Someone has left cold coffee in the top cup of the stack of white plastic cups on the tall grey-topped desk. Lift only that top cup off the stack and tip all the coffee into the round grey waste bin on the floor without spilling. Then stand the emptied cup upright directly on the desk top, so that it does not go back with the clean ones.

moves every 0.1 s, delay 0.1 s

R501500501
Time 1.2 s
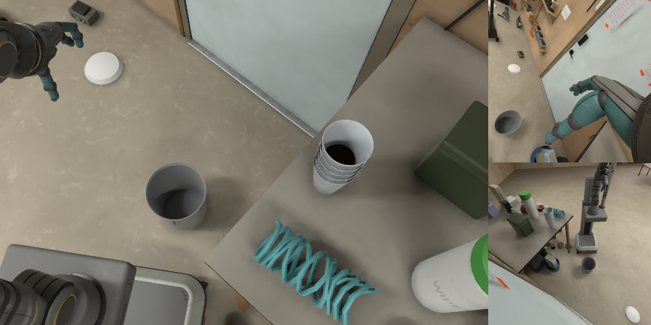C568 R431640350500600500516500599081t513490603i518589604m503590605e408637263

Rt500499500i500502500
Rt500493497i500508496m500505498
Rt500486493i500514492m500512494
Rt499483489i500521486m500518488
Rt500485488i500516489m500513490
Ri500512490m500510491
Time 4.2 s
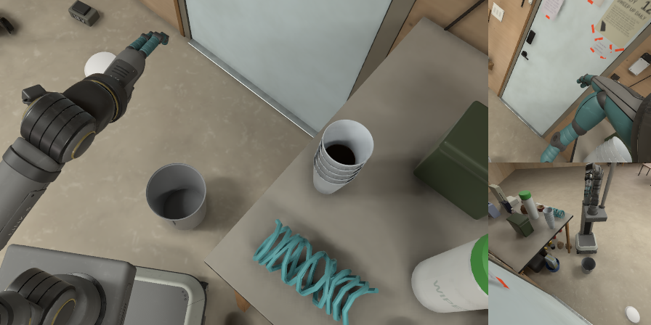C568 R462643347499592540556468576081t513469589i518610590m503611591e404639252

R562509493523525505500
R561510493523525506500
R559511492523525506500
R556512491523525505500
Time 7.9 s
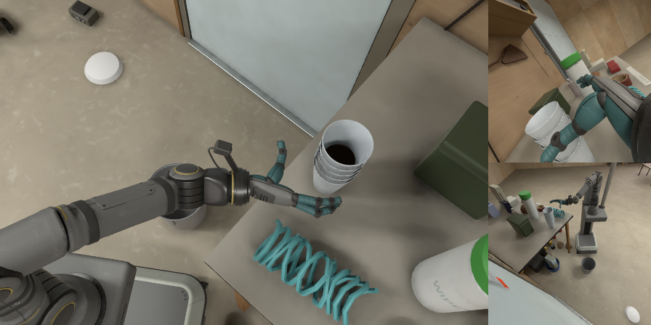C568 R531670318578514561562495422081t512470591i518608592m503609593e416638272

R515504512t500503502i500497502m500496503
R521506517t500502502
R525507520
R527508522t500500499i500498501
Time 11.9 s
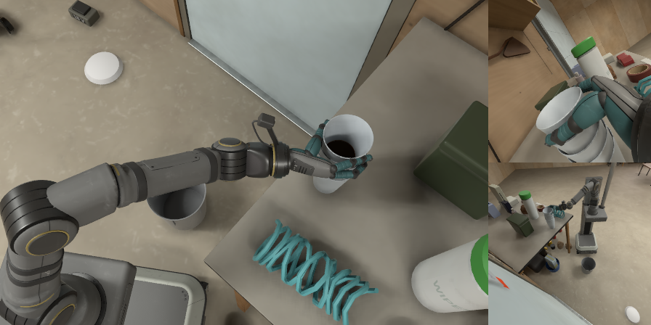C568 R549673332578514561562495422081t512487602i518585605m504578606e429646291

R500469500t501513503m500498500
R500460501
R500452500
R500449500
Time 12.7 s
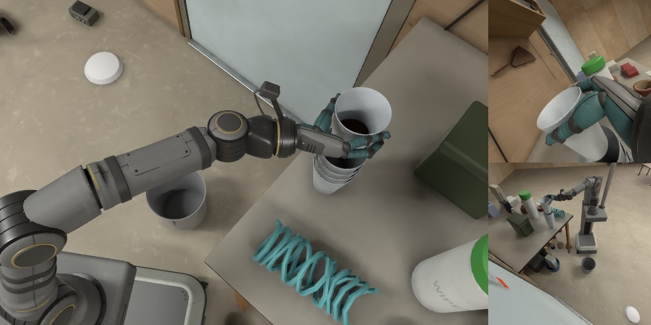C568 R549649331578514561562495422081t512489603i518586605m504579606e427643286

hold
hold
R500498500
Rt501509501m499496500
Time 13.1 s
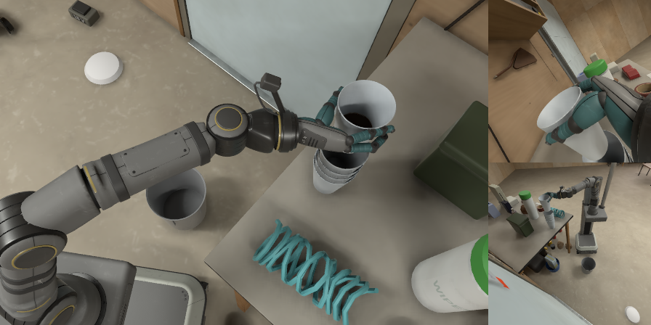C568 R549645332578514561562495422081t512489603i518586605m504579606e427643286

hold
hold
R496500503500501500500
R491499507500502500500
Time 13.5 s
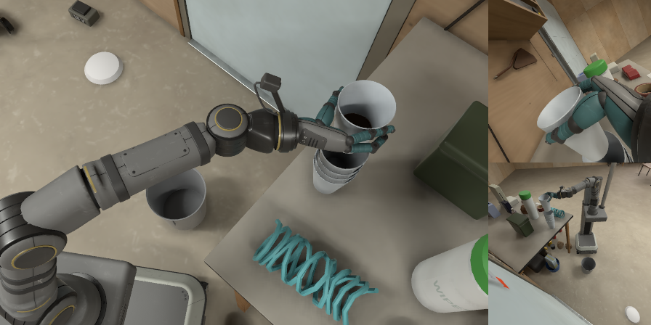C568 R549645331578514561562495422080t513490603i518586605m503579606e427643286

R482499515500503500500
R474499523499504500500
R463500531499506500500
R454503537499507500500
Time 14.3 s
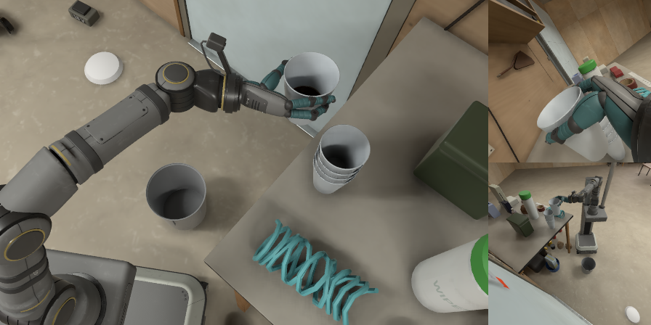C568 R527649348584515553554494416080t513490603i518586605m503579606e421642288

R446558522501497500500
R447567517501494500500
R449574513501492500500t499508501i500490502m501496500
R449577511501492500500
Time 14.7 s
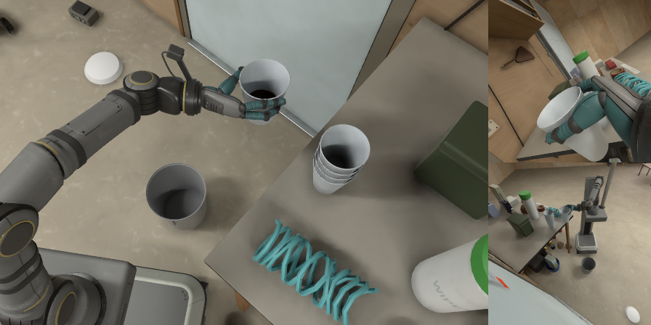C568 R509667356582514556557494418080t513490603i518586605m503579606e416641288

R449578511501492501500
R449578511501492501500
R450578510501491501500
R450578510501491500500
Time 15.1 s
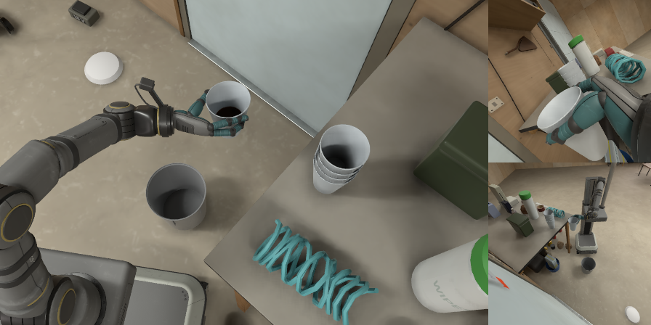C568 R492692360576514563564495423080t512489602i518586605m504579606e414643292

R450578510501491500500
R450578510501491501500
R450578510501492501500
R450578509501492501500
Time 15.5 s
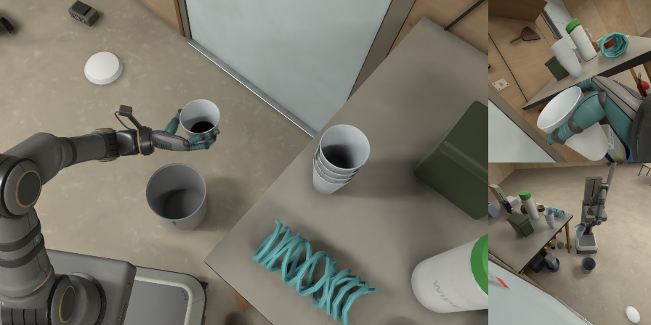C568 R476717364570513571572496430080t512489602i518586605m504579606e411650305

R450578510501492500500
R450578510501491500500t501508502
R453574509501492501500
R457569508501492501500
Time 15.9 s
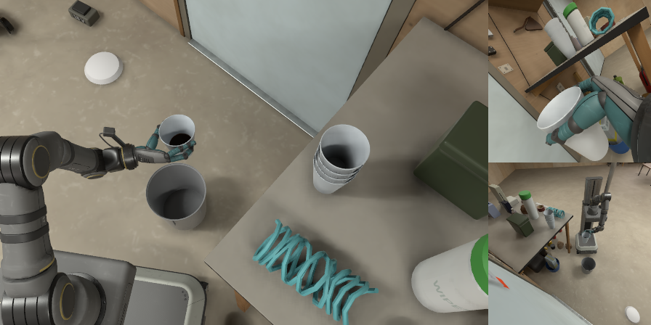C568 R460743368563511577578496437081t512488602i518585605m504578606e406665320

R463559507501494501500i499491502m500498500
R469549506501494501500
R478535504
R484524503500497500500
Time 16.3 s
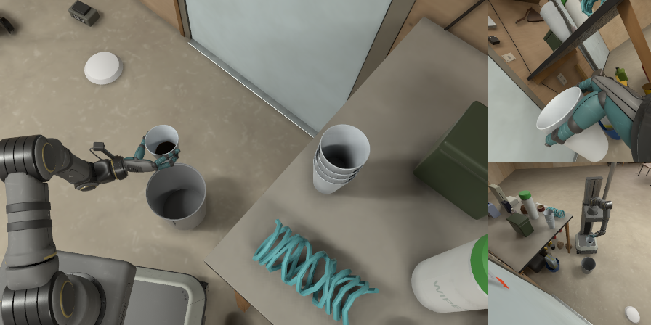C568 R447761371557510581582498442081t512487602i517585606m504578606e400683328

R492513501
hold
hold
R500500500
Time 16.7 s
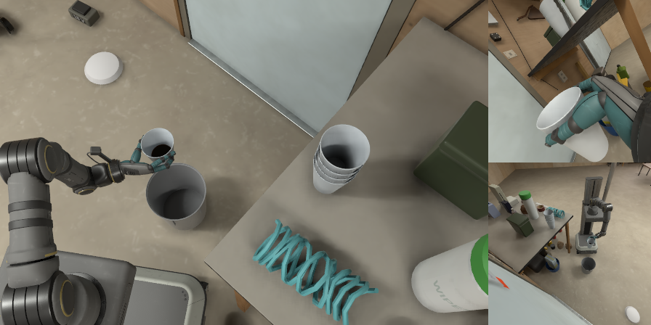C568 R444766371556510582583497444081t512487602i517585606m504578606e399689329

hold
hold
hold
R501503500e497502499
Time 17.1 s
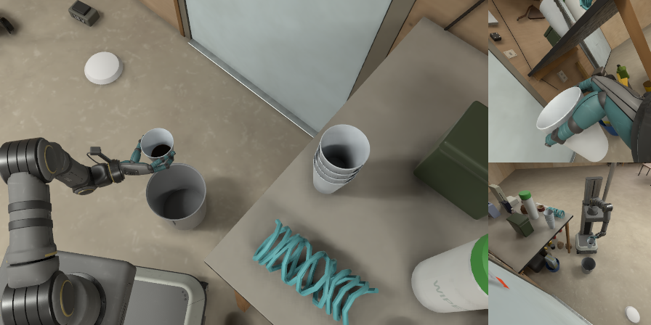C568 R444766371556511582583497444081t512488602i517585606m504578606e398689329

R501507500e497506499
R501512500e498512499
R501516500e500516500
R500521500e500521500
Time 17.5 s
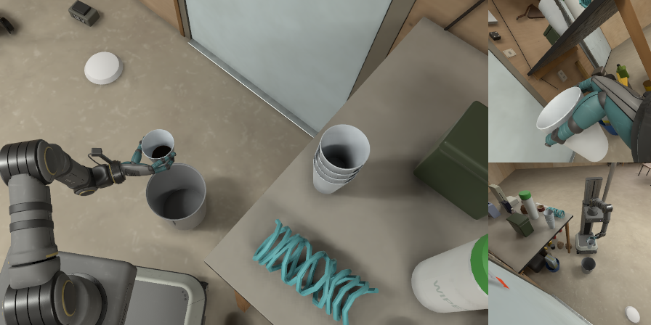C568 R444769371556511582583497444081t512488602i517585606m504578606e398691329

R500526500e500526500
R500531500e500531500
R501535500e500534501
R501531500e500531501
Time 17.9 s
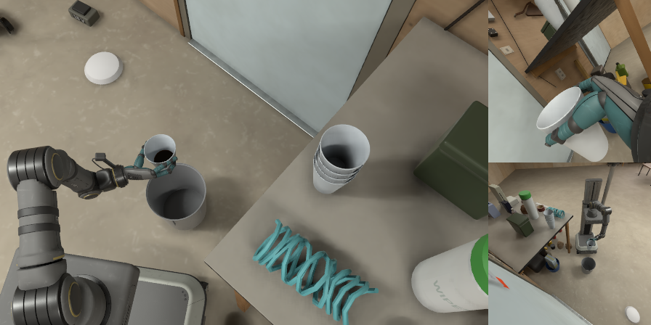C568 R444778371556511582583497444081t512488602i517585606m504578606e398699329

R501527500e500526500
R500526500e500525500
R500525500e500525500
R500525500e500524500
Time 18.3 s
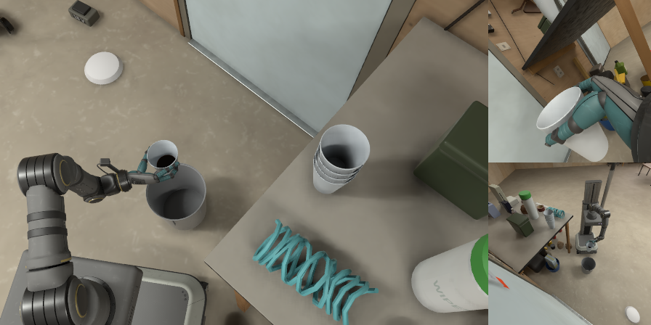C568 R444787371556511582583497444081t512488602i517585606m504578606e398709330

R501522500e500522499
R501524499e500524499
R501526499e500526499
R500529500e500529500
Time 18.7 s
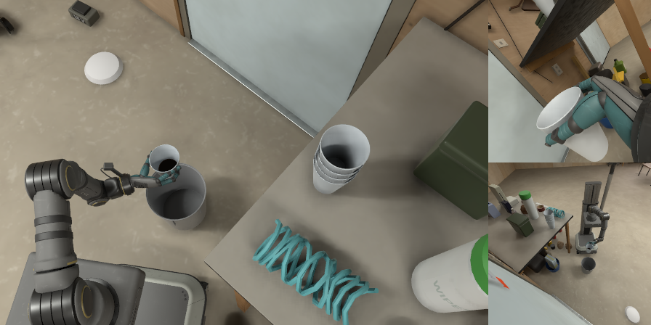C568 R444795371556511582583497444081t512488602i517585606m504578606e398717330

R500528500e500528500
R500527500e500527500
R501526500e500526500
R501526500e500526500
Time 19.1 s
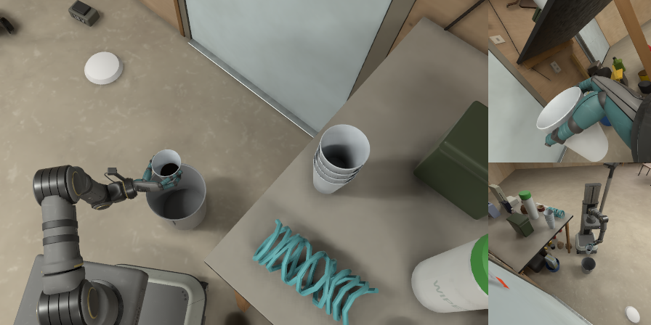C568 R444804371556511582583497444081t512488602i517585606m504578606e398726330

R501526500e500526500
R500526500e500526500
R500526500e500525500
R500524500e500523500
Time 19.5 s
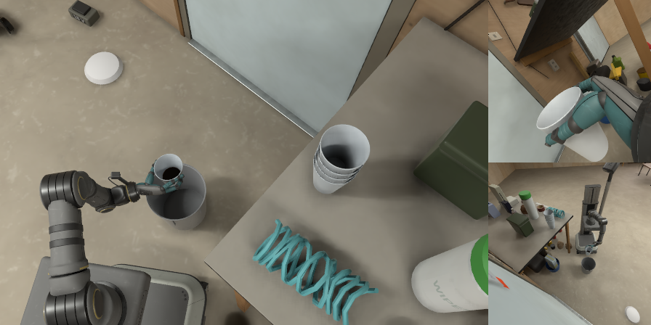C568 R444813371556511582583497444081t512488602i517585606m504578606e398735330

R501522500e500522500
R501522500e500522500
R501521500e500521499
R500524500e500524499
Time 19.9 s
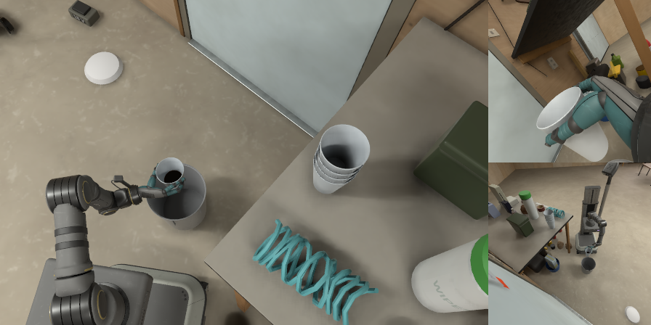C568 R444820371556511582583497444081t512488602i517585606m504578606e398742330

R500527500e500527500
R500526500e500525500
R500524500e500523500
R500523500e500523500
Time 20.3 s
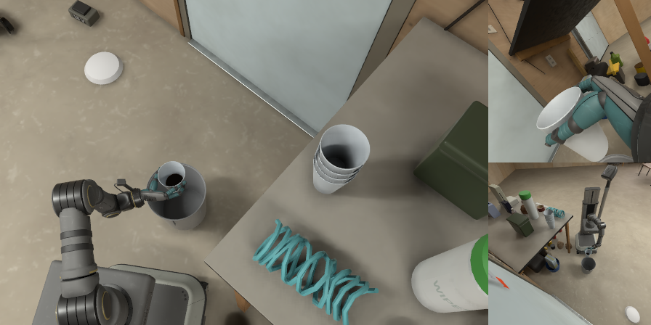C568 R444829371556511582583497444081t512488602i517585606m504578606e398750330

R500524500e500523500
R501522500e500522500
R501520500e500520499
R501523500e500523499
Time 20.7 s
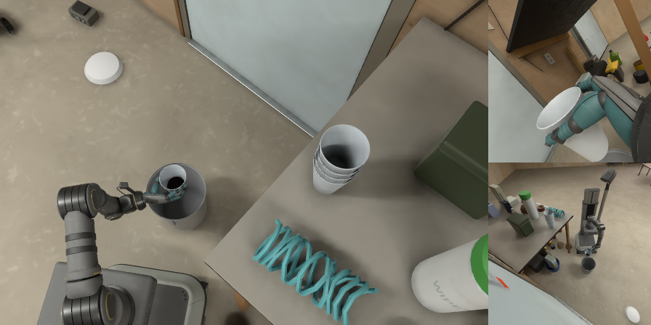C568 R444836371556511582583497444081t512488602i517585606m504578606e398758330

R500527500e500526499
R500528500e500527499
R500525500e501525499
R500521500e501521499
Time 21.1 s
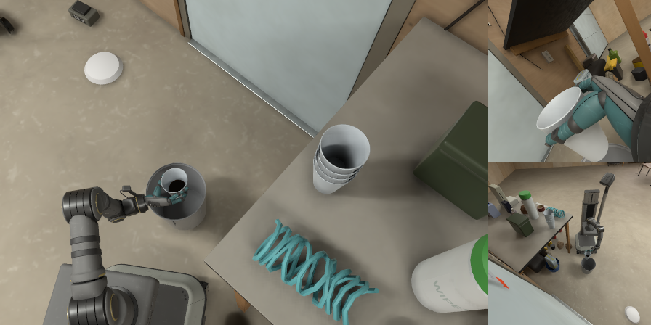C568 R444845371556511582583497444081t512488602i517585606m504578606e398766330

R501516500e500516499
R501511500e501512500
Re500506500
R500503499
